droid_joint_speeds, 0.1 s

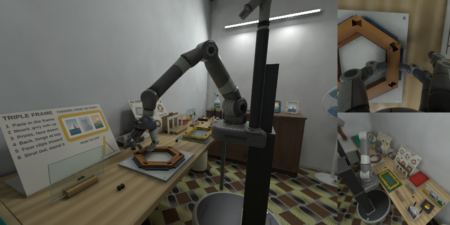R joints -54 30 -9 104 12 44 18, 436 455 41, 1 24 -97, 100 -3 0, 25, tips 0 -27 158, 30 97 175, 0 22 160, -30 98 175. Torso joints 655. Base. Camera -61 1073 361, 48 -86 -16, -87 -49 0

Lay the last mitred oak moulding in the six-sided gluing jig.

[0.01, 0.05, 0.01, -0.01, 0.03, -0.04, 0.00, 0.93, 0.000, 0.000, 0.000, 0.000, 0.000, 0.000, 0.000, 0.000, 0.000, 0.000, 0.000, 0.000, 0.000, 0.000, 0.000, 0.00]
